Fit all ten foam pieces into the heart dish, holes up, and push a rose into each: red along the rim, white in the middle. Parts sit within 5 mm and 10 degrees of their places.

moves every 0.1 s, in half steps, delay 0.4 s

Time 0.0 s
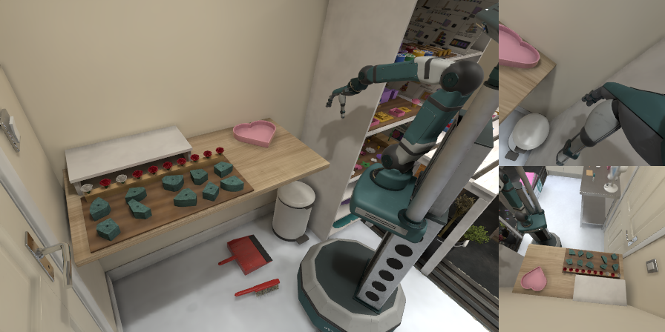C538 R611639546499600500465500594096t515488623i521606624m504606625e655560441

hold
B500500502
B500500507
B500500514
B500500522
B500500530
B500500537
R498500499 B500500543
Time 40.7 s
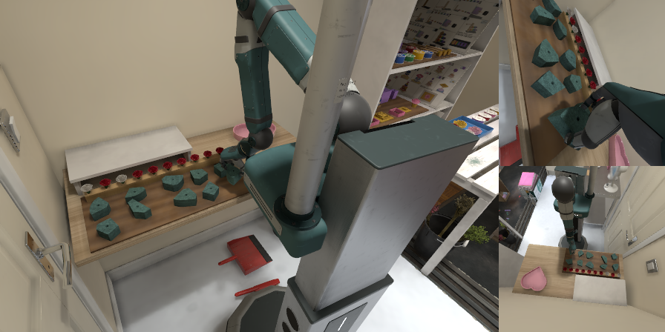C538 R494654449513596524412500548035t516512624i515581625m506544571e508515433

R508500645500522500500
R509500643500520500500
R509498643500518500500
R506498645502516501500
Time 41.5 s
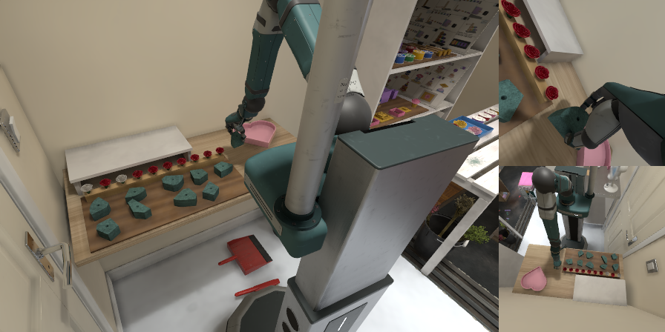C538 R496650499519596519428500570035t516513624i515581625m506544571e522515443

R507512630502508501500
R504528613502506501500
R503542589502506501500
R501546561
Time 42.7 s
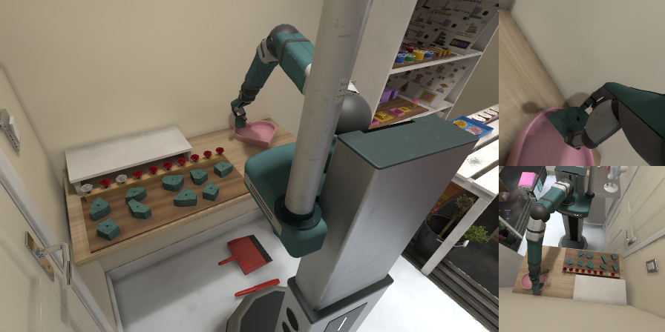C538 R498660552521596516439500579034t516513624i515580625m506544571e528548462

R497520497503496499500
R498524499
R498526499
R497524497
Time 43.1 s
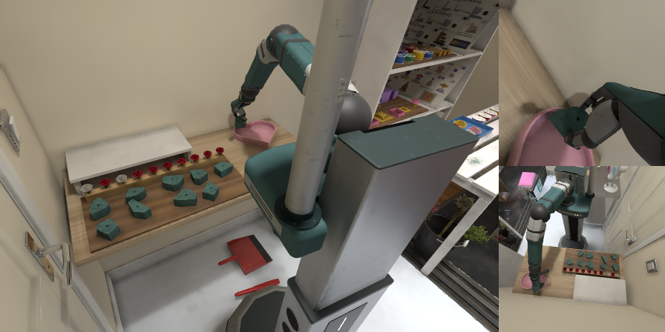C538 R498661552522596517438500579034t516513624i515580625m506544571e528548462

R496522499
R498524499
R500524500
R500520500
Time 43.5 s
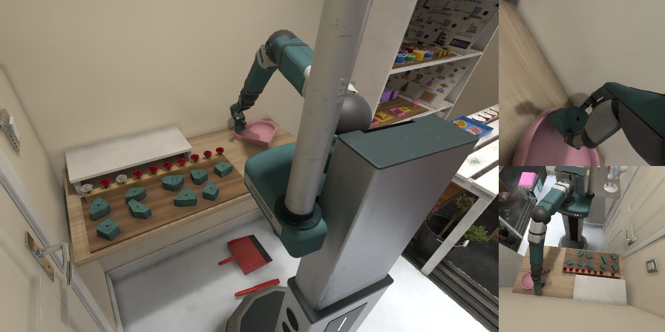C538 R498665552522596518437500578034t516513624i515580625m506544571e527552462

R500512500
hold
hold
Rt499502500
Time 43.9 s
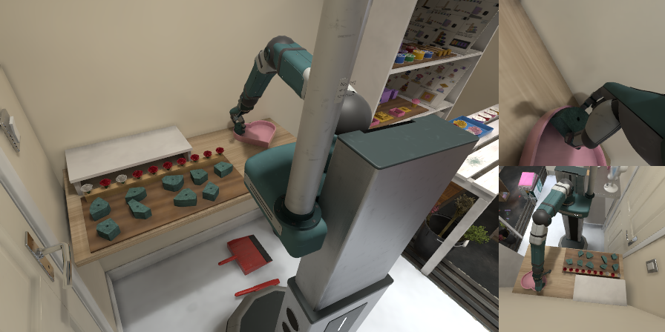C538 R497671552522596518437499578033t516513624i515580625m506544571e527557463

Rt500501500i500499500
Rt500499500i500501500
Rt500496500i500503500
Rt500494500i500505500
Rt500492500i500510500m500500502
Ri500510500
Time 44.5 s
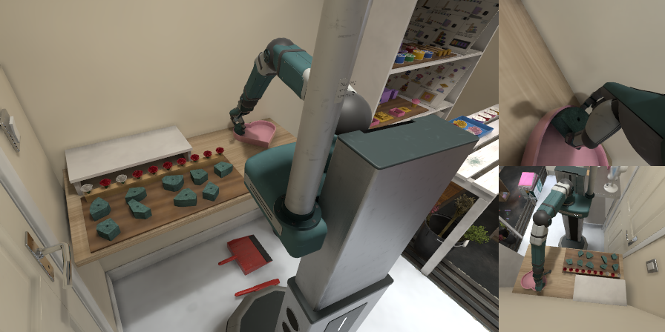C538 R497671552522596518437499578034t515514624i515580625m506544571e527557463

Ri500504500m500500503
R500498500
Ri500498500
R500496500
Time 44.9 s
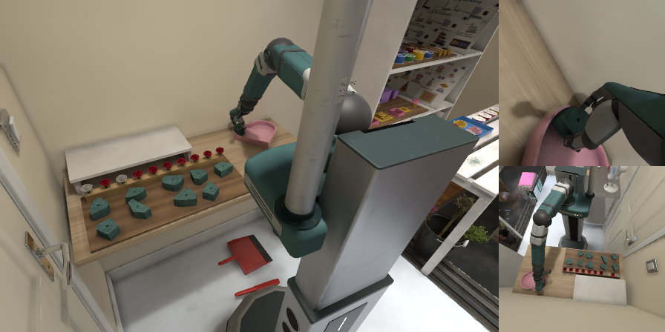C538 R497671552522596518437499578042t515508624i515586626m506544571e527557463

R500486500
R500472500
R500458500
R499448496
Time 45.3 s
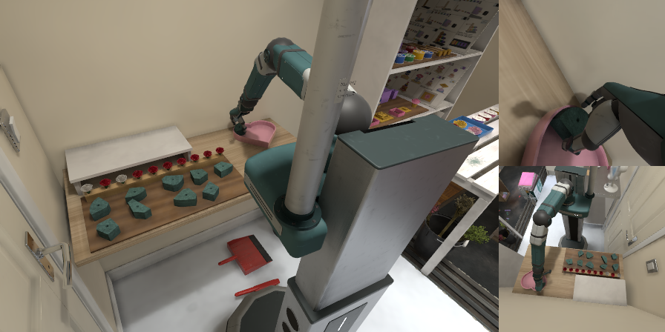C538 R497671552522596518437499578048t515504624i515590626m506544574e527557463

R492436485497502503500
R480434464493506508500
R461454431487514515500
R446480399482522524500
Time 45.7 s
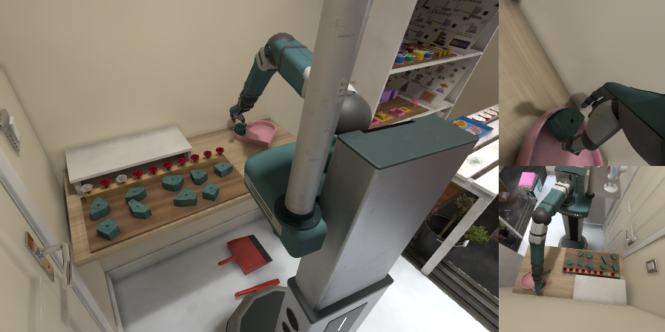C538 R497666552522596518437499578047t515504624i515590626m506544574e527553462

R437496381481526527500
R434500376480528529500
R434500376482526530500
R434502376484526531500
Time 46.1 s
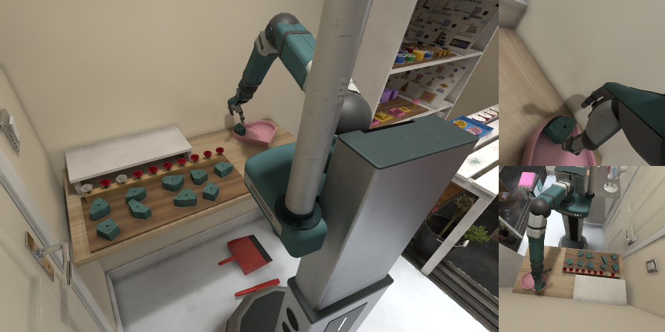C538 R493654544517598514441499581047t515504624i515590626m506544574e526539458

R433502376486524531500
R433502374486520531500
R433502374488516532500
R433502374490514532500
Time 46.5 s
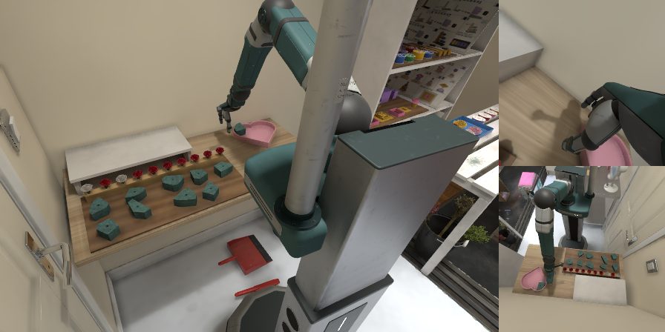C538 R479654519497600500457499590047t515504624i515590626m506544574e519529451

R431502373489510534500
R432504371489506534500
R432506371490502532500
R433508374490498532500
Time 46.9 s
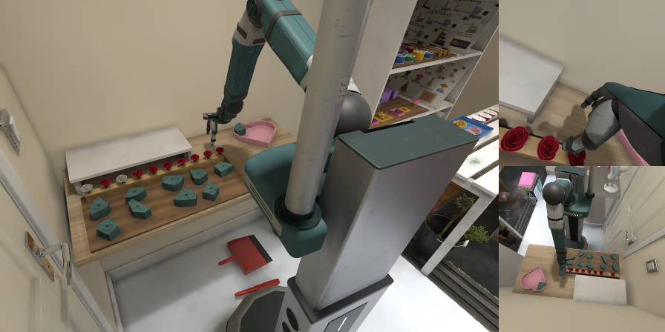C538 R465654494475596493472499596047t515504624i515590626m506544574e511523442

R436516385491494527500
R444526398493490521500
R459530426496490513500
R473528452498492508500
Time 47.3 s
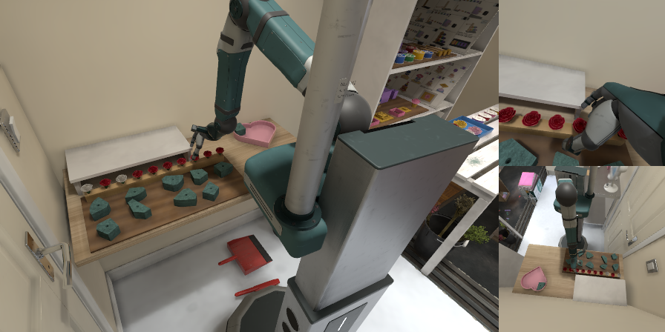C538 R451654468452587489477500597047t515504624i515590626m506544574e500524434

R486516477
hold
hold
hold
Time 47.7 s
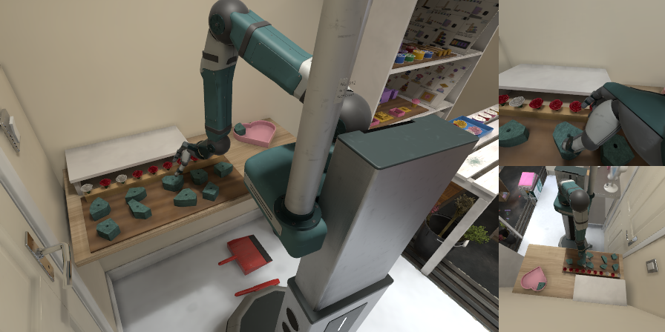C538 R440658448441578482472500596047t515504624i515590626m506544574e489531426

R499516497499502504500
R499532496498504508500
R501540496
R501540498498502506500
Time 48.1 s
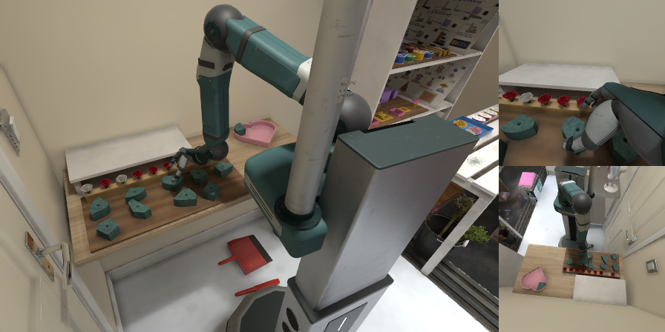C538 R438660445440578481470500595047t515504624i515590626m506544574e487534425

R501534498
R501528498
R502516501
R502506501
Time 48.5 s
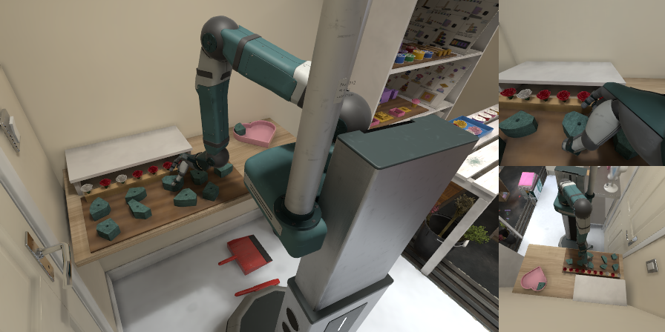C538 R438666445437575481472500596047t515504624i515590626m506544574e485540426

hold
hold
hold
Rt500512500i500489500
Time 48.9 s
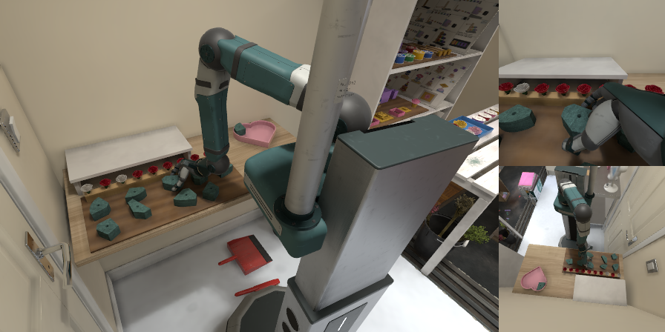C538 R438671444436574481472500596047t515504624i515590626m506544574e483546426

hold
Rt500511500i500489500
Rt500498500i500500499
Rt500499500i500498500m500500499
Rm500500498
R500500500501498496500t500502500i500497500m500500497
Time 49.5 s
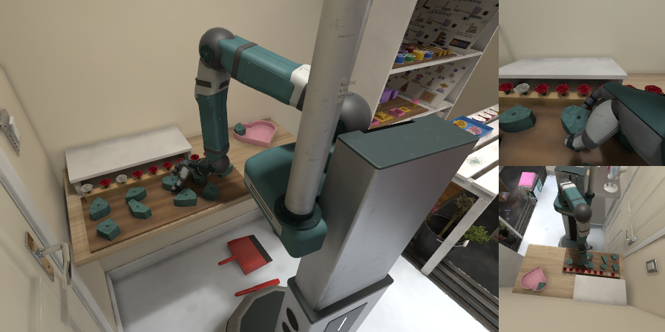C538 R438671444436574481472500596036t515512625i515582626m506544574e483546426

R499500502504494489500t500503500
R497498501509486480500
R497498501512478470500t500503500m500500499
R496498501515470465500
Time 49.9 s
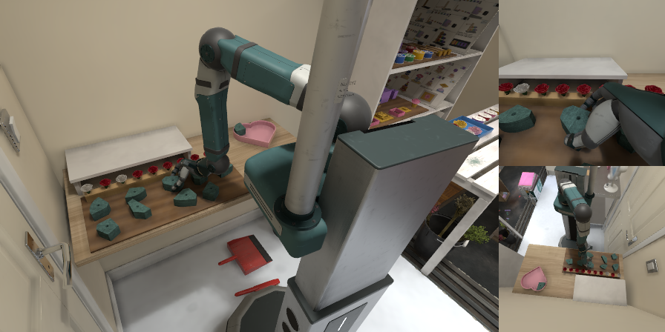C538 R438671444436574481472500596036t515511625i515581626m506544573e483546426

R496498501518466464500t500503500
R496498501520462464500i501497500
R496496501521460467500
R494498500522458469500
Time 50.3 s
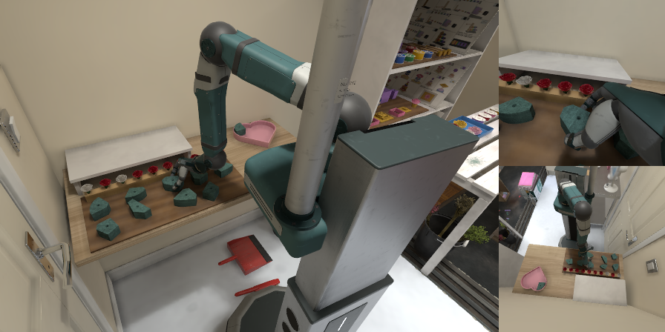C538 R438671445448583480463500593035t515512625i515580625m506544571e484542426

R494498500523456474500
R496498499524456476500
R499498497525456481500
R499500497526456483500
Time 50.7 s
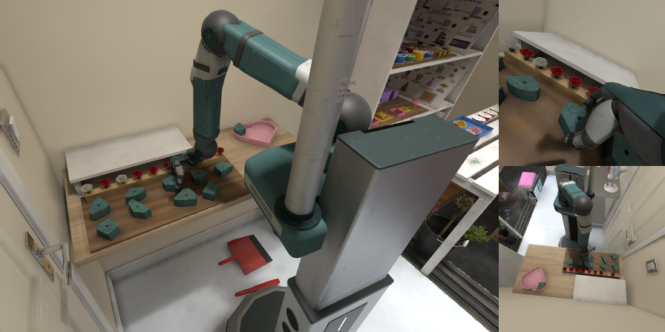C538 R438671445475595482440500580034t515512625i515580625m506544570e486536424

R497500497528454484500
R497500495530454486500
R499500496531456489500
R501500496532456491500
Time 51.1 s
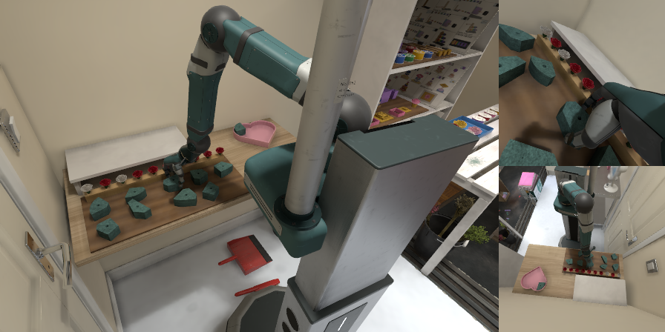C538 R438671445498600497416500555034t515513625i516579625m506544570e485534422

R501502496533458494500
R502502494535458496500
R504504495536460499500
R504504495537462501500
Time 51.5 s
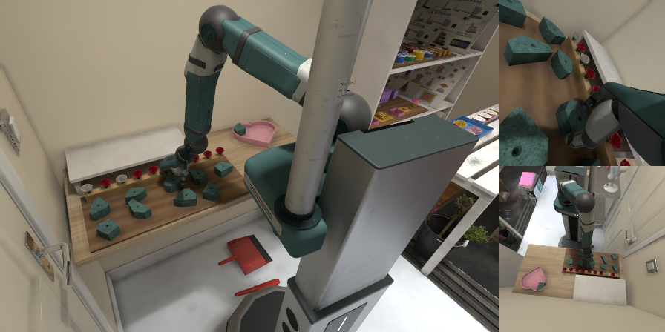C538 R438671445505598519403500525034t515513625i516579625m506544570e484534421

R503504497539466504500t500503500
R504504499534472505500
R504502499524482503500
R503500499514490502500i500498500
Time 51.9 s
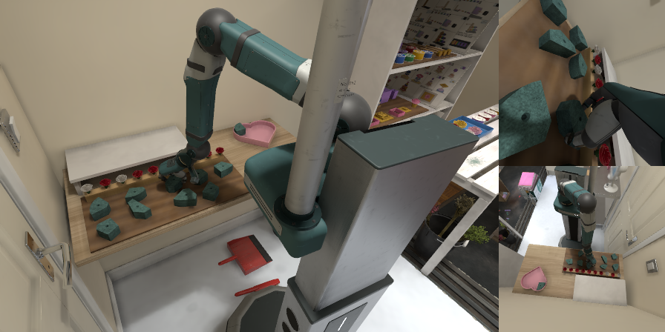C538 R438671445499591541400500499033t515513625i516579625m506544570e483535419

R501500498506496502500i500497500
R500502500
hold
hold
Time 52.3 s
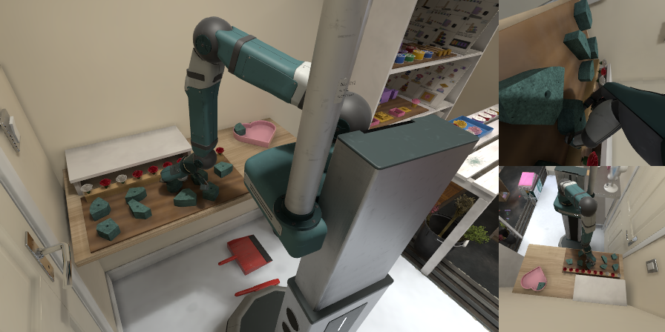C538 R438671446487579559402500479033t515514625i516579625m506544570e481539419

hold
Ri500499500
Rt500499500i500501500
Rt500498500i500502500
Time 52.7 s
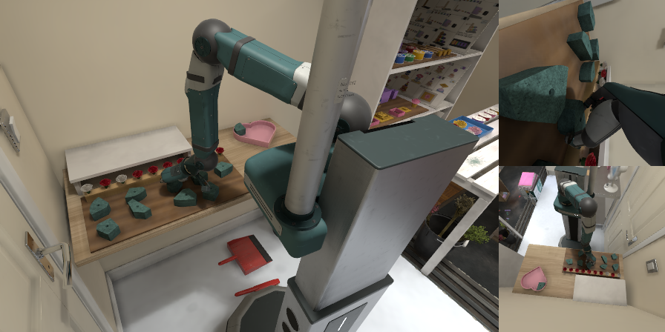C538 R438672446486578561403500477032t515514625i515578625m506544570e481540419

Rt500495500i500504500
Rt500492500i500509500m500500501
Rt500494500m500500502
Rm500500503
hold
Rm500500502
R500498500
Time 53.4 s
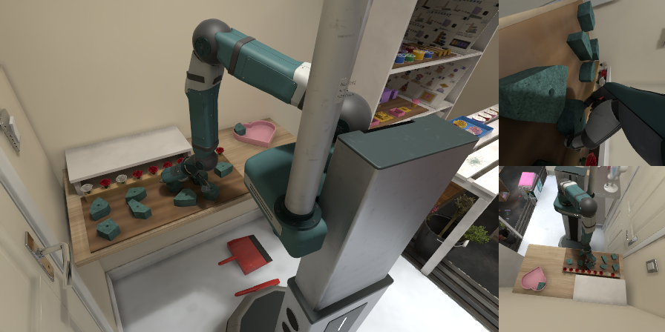C538 R438672446486578561403500478043t515507625i515586626m506544571e481540419

R500490500
R500480500
R502466501
R500454500
R500446500496504499500
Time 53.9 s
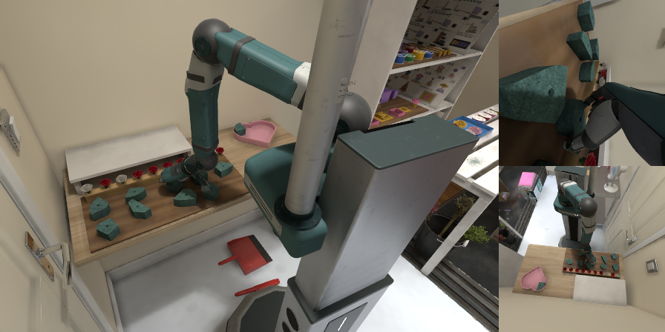C538 R438671446486578561403500478045t515505625i515588625m506544574e481540419

R497442501488510498500
R498456506474520496500
R496480507462530494500
R495502509458538495500
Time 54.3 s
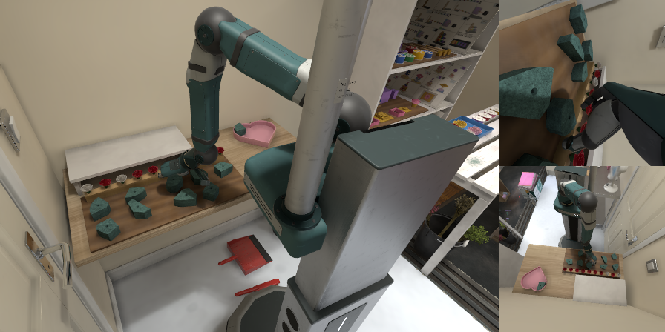C538 R438662446486578561402500478045t515505625i515588625m506544574e484531417

R495512509461540498500
R498512506468534500500
R499510502479524502500
R499506502487516502500
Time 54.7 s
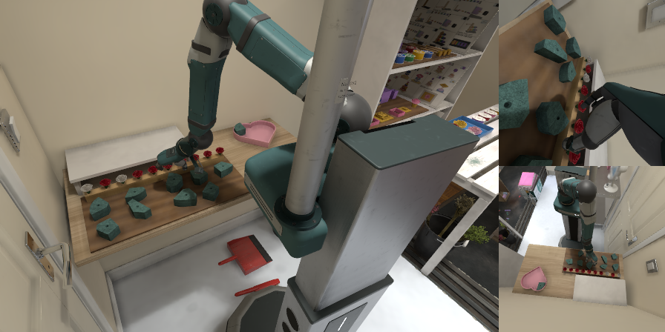C538 R438658446499591543400500497045t515505625i515588625m506544574e488524417

hold
R500500500
hold
hold
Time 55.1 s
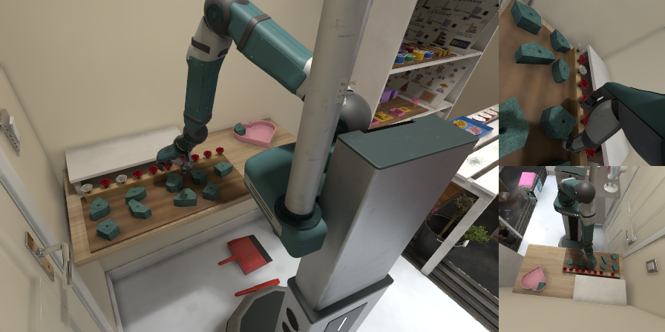C538 R438660446504596527401500516045t515505625i515588625m506544574e488524418

R501514498
R501530496
R501540496
R501538498
R501534498
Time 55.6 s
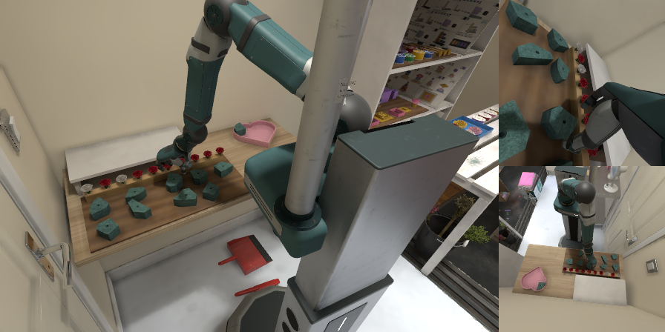C538 R438660446504597525402500517045t515505625i515588625m506544574e488524418

R500528500
R500516500
hold
hold
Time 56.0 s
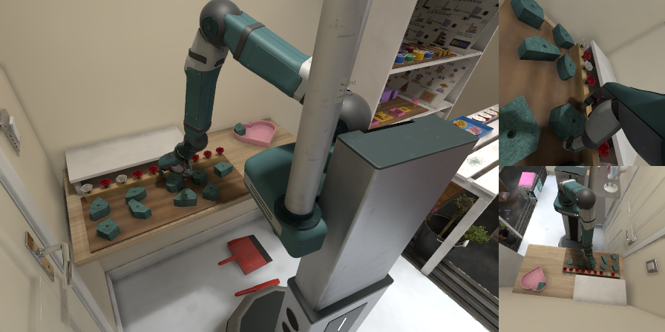C538 R438668446505597525401500517045t515505625i515588625m506544574e486530420

Rt500504500i500494500
Rt500510500i500488500
Ri500488500
Rt500509500i500489500
Rt500498500i500499500
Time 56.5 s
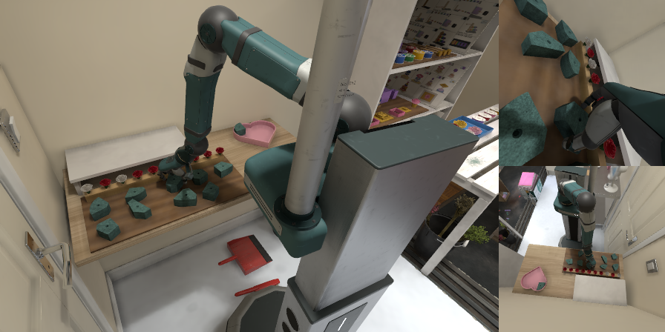C538 R438671446504597525401500517045t515505625i515588625m506544574e484534420

Rt500499500i500499500m500500499
Rt500500499m500500498
R500500500504494499500t500503499i500497499m500500497
R501502498511486497500
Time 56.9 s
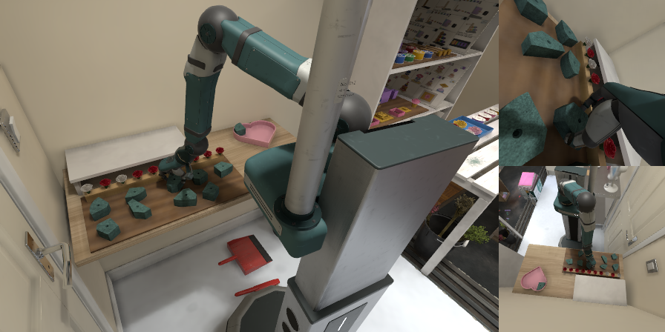C538 R438671446504597525401500517034t515512625i515577626m506544574e484534420

R501504496521474498500t500504500i500497500m500500498
R502506494532466500500
R502506492537462501500
R504504493539462502500
R504504493540466506500
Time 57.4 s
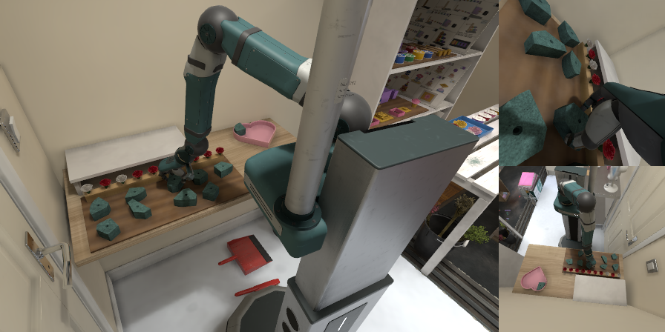C538 R438671446503595531401500511033t515512624i515576625m506544571e484534420

R504504495539470508500
R503504497531478508500t500503500i500496499
R503504497521486507500
hold
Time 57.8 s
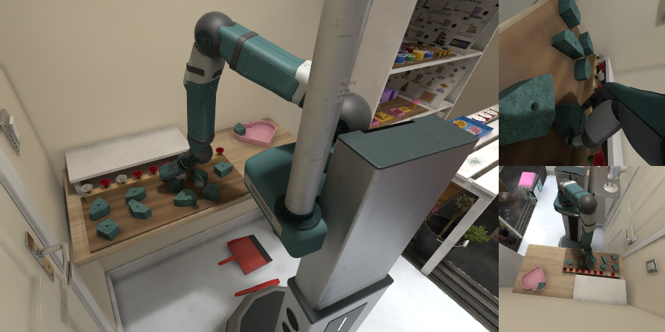C538 R438671445493586551401500487032t515513624i515576626m506544570e482537419

hold
R499500502500500500500
hold
hold
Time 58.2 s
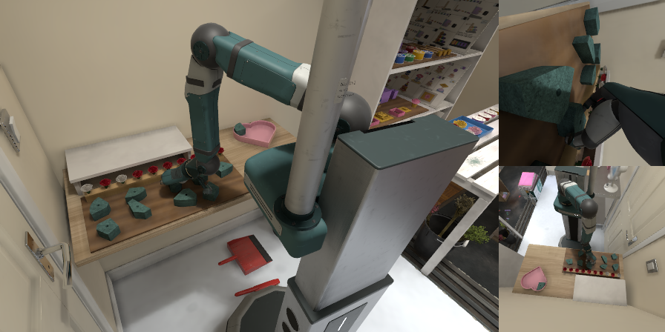C538 R438672445479571567404500471031t515513624i515575625m506544570e480543418

hold
R502498501t500501500i500499500
Rt500499500i500501500
Rt500498500i500502500
Rt500495500i500504500
Rt500490500i500512500m500500501
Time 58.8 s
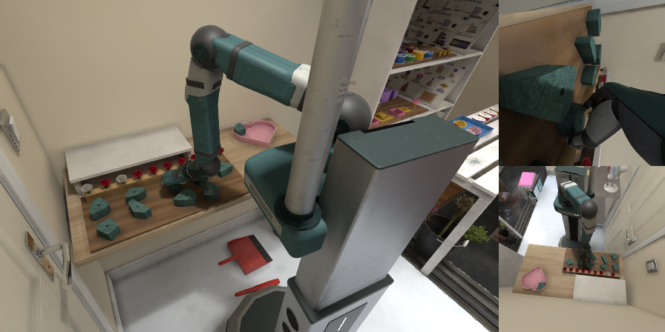C538 R438672445479571568404500471031t515513624i515575625m506544570e480543418

Rt500493500m500500502
Ri500508500m500500503
hold
Rm500500502
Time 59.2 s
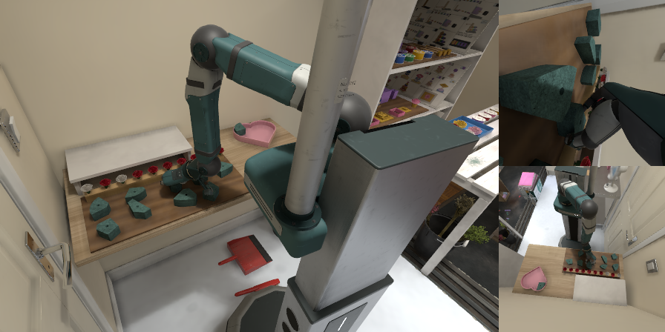C538 R438671445479571568404500471034t515511624i515577625m506544570e480543419

hold
hold
hold
R500492500
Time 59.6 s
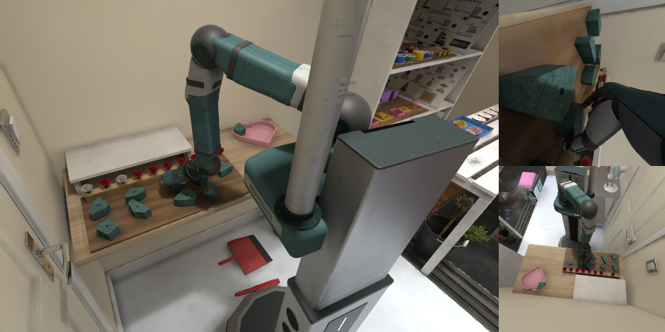C538 R438671445479571568404500471047t515504624i515588625m506543574e480543419

R500480500
R500464500
R503454499
R500446500496502499500
R499444504490506497500
R496458505479514493500
